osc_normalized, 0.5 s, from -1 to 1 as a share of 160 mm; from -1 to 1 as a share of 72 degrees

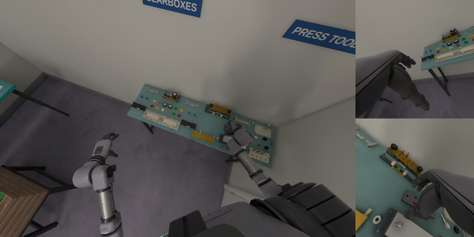R 316 -451 90, 0 0 -100, 80 -59 0, 64, tips 15 7 124, 24 86 126, 5 86 126, -11 41 66, -27 38 59. L 436 276 231, 21 -9 -97, -94 24 -23, 96, tips 15 12 123, 26 -105 124, 5 -106 125, -16 -106 122, -40 -102 103. Base. Camera 212 -19 933, 34 -13 -93, -35 -94 0

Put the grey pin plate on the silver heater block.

[-0.061, -0.471, -0.249, 0.003, 0.001, 0.017, -0.33, 0.000, 0.000, 0.000, 0.000, 0.000, 0.000, 0.000, 0.000, 0.000, 0.000, 0.000, 0.000, 0.000, 0.000, 0.000, 0.000, 0.000, 0.000, 0.000, 0.000, 0.000, -1.00, 0.000, 0.000, 0.000, 0.000, 0.000, 0.000, 0.000, 0.000, 0.000, 0.000, 0.000, 0.000, 0.000, 0.000, 0.000, 0.000, 0.000, 0.000]
